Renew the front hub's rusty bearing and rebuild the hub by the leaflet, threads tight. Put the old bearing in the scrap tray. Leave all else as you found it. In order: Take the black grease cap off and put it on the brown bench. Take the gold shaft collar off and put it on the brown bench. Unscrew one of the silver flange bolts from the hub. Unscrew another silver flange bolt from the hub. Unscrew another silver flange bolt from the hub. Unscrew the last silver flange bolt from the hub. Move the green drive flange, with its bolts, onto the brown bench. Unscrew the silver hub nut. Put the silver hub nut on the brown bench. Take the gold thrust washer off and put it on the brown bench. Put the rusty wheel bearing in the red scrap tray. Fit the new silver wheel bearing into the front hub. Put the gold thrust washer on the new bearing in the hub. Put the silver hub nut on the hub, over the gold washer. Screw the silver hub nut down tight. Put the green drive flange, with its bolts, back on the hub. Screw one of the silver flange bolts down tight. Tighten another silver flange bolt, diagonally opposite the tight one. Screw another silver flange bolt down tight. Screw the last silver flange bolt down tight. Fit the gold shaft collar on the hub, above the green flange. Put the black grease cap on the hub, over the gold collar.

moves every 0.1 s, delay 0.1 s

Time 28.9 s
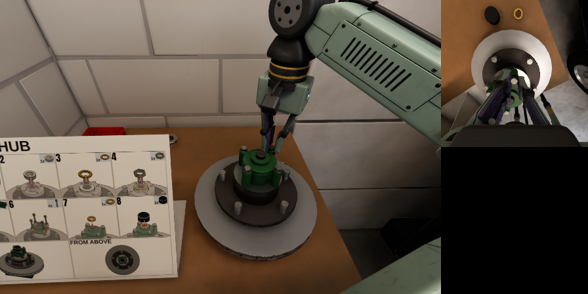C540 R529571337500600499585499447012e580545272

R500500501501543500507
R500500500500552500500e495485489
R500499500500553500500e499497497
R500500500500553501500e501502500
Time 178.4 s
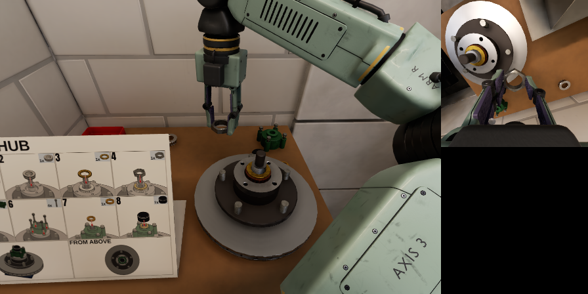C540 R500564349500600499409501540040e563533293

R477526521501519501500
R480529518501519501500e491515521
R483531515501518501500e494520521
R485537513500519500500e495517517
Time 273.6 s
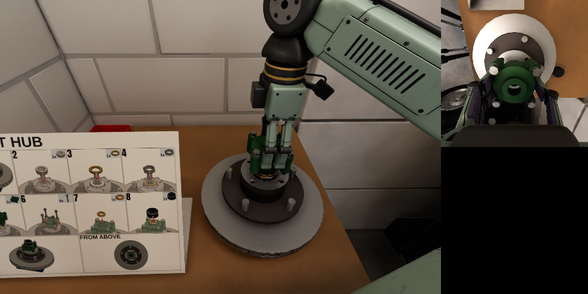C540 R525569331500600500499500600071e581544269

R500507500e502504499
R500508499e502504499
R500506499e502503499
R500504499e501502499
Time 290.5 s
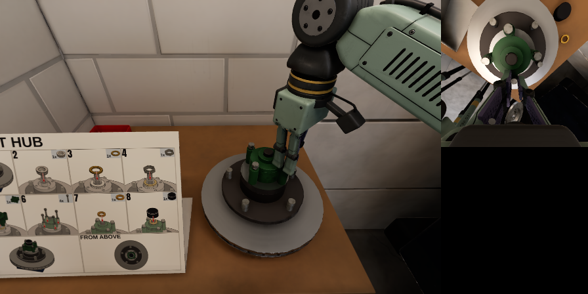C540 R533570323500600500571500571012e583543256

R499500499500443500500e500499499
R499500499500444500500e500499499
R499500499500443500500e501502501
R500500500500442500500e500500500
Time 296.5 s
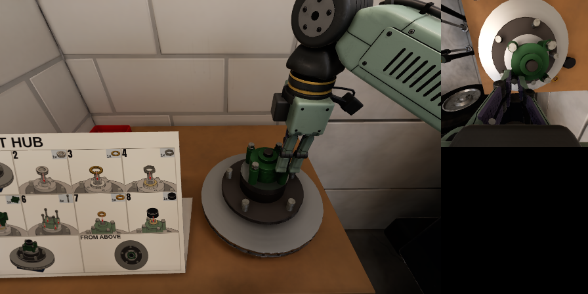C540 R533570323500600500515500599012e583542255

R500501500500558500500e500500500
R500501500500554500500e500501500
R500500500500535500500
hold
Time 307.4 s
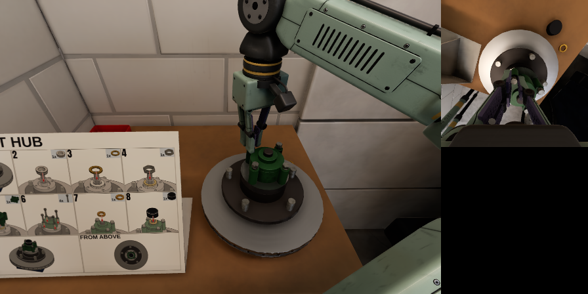C540 R518570339500600500591500541012e575536274

R499500499500544500500e501502502
R499500499500550500500e499499500
R499500499500550500500e499498499
R499500499500550500500e500502502
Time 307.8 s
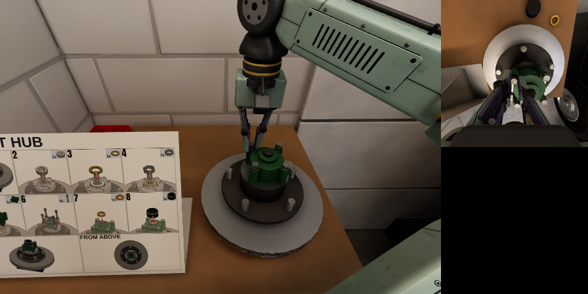C540 R518570339500600500598500481012e575535274

R499500500500550501500e501503503
R498500500500550501500e500499500
R498500500500551500500e500500501
R499500500500550500500e500501501
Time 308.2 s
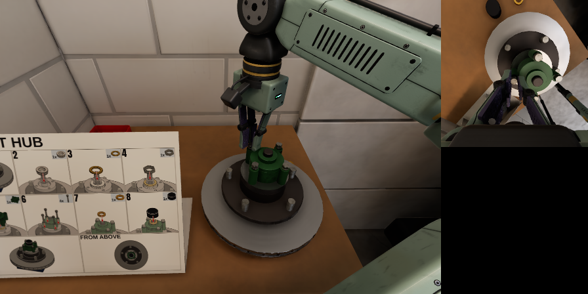C540 R518570339500600500561500421012e575536274

R499500500500550501500e500500499
R499500500500550501500e500500500
R499500500500549500500e498496498
R499500501500549500500e499497498
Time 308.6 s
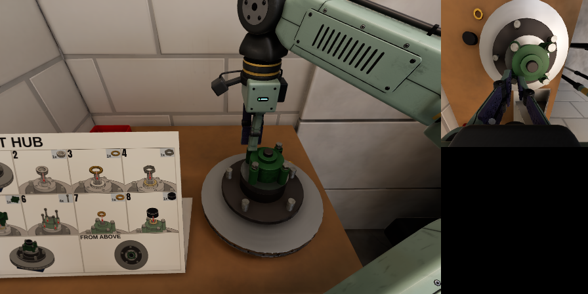C540 R518570339500600500494500400012e575536274

R499500501500540500500
R499500501500520500500
hold
hold
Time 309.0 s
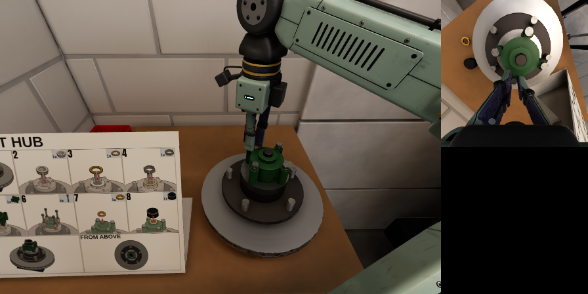C540 R518570339500600500451500413012e574533273

R500500500500477500510
R500500500500455500507
R500500501500444500500
R500500500500444500500e505522516
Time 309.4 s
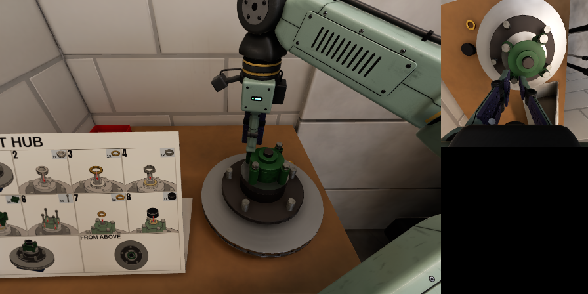C540 R518570339500600500489500401019e576539276

R499500500500445500500e502510507
R500500500500445500500e500501501
R500500500500445500500e500498498
R500500500500444500500e500498498
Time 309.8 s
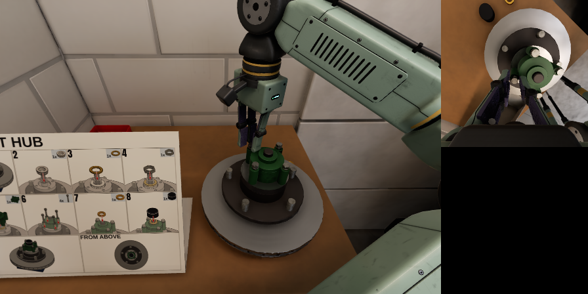C540 R518570339500600500564500423019e577544280

R500500500500444500500e500500500
R500500500500445500500e500500500
R500500500500445500500e500501501
R500500500500447500488e500503503
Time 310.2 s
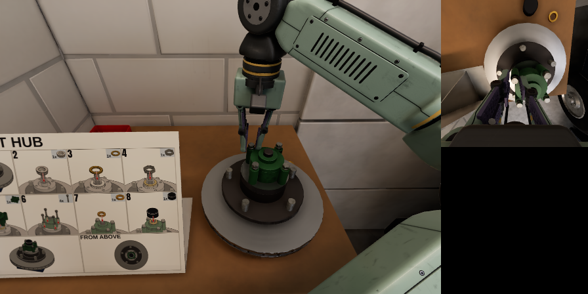C540 R518570339500600500600500493019e577544280

R500500500500462500500e500500500
R500500500500481500500e499492494
R500500500500513500500
R499500500500541500500
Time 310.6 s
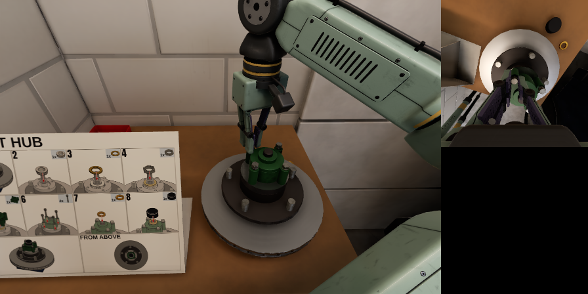C540 R518570339500600500593500536012e577544280

R499500500500555500500
R499500500500558500500e494483488
R499500500500557500500e498496498
R499500500500558500500e501502502
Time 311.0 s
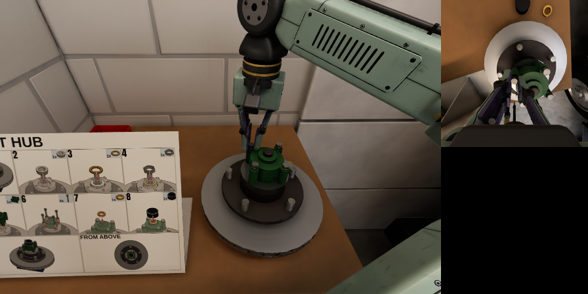C540 R518570339500600500592500460011e575535274

R499500500500558500500e501503502
R499500500500557500500e500502501
R499500500500557500500e500499499
R499500500500558500500e500497498
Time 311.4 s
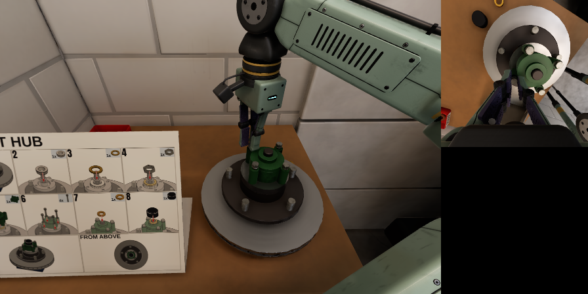C540 R518570339500600500532500405011e575536274

R499500500500558500500e500499499
R500500500500554500500e500500499
R500500500500534500500
R500500500500513500500
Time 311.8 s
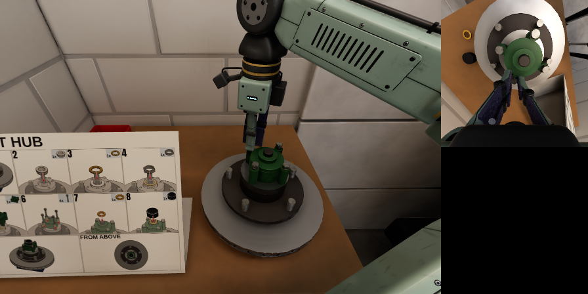C540 R518570339500600500456500410011e574535273

hold
hold
R500500500500478500510
R500500500500456500508
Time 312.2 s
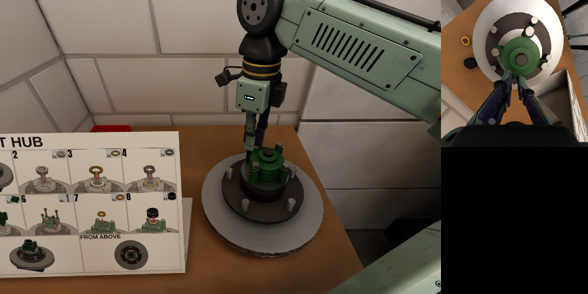C540 R518570339500600500453500411012e574534273

R499500500500445501500
R499500500500445500500e504518513
R500500500500444500500e500503503
R500500500500445500500e500499500
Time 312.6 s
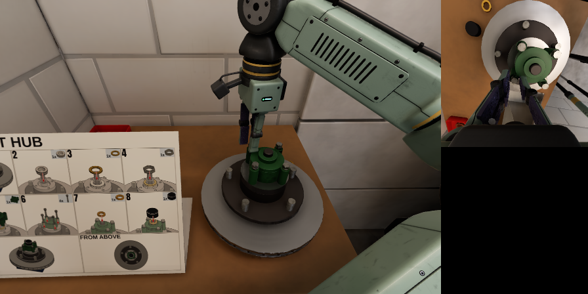C540 R517570339500600500530500404019e577544280

R500500500500445500500e500501501
R500500500500445500500e500502502
R500500500500444500500e500502502
R500500500500445500500e500501501
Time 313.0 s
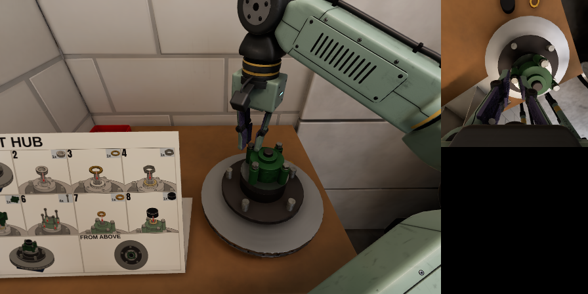C540 R517570339500600500589500455019e577544280

R500500500500445500500e500498498
R500500500500448500487e500499499
R500500500500462500500e500501501
R500500500500482500500
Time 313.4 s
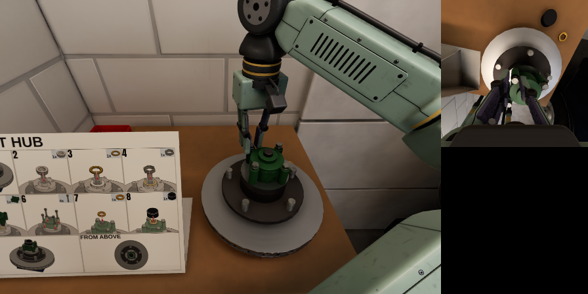C540 R518570339500600500596500529017e577544280

R499500500500513500500
R499500500500541500500e496479485
R499500500500555500500
R499500500500558500500e495481486
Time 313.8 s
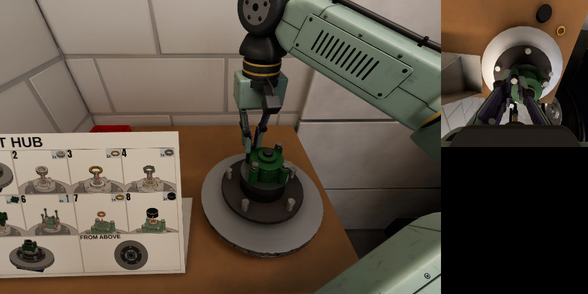C540 R518570339500600500600500502012e576541278

R499500500500559500500e498493494
R499500500500557500500e499497497
R499500500500557500500e499497498
R499500500500558500500e500499500
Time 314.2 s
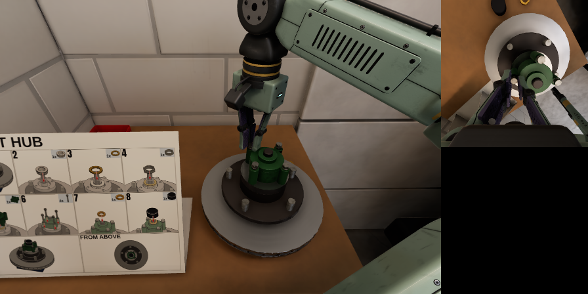C540 R518570339500600500568500427012e575536274

R499500500500558500500e500500500
R500500500500558500500e499498499
R500500500500558500500e499497498
R500500500500555500500e500501501
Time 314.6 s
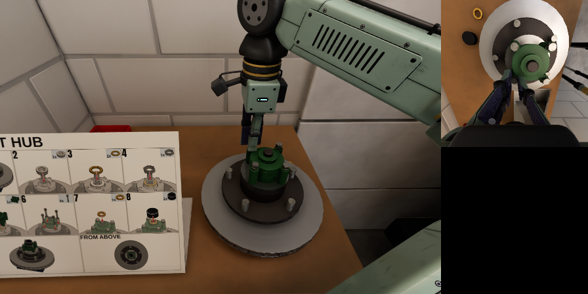C540 R518570339500600500491500400012e575535273

R500500500500535500500e501504503
R500500500500513500500
hold
hold
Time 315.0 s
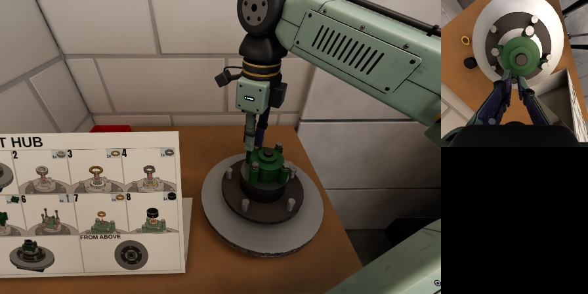C540 R517570339500600500451500413012e575536274

R500500500500479500510
R500500500500457500507
R500500500500448500500
R500500500500448500500e502513511
